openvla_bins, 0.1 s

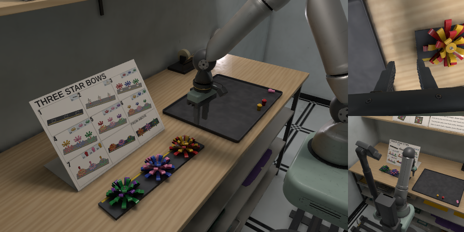R 98 9 1030, -1 85 53, -69 38 -62, 36. Camera 1455, 0 -84 -53

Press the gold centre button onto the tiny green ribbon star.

143 122 137 128 128 127 84
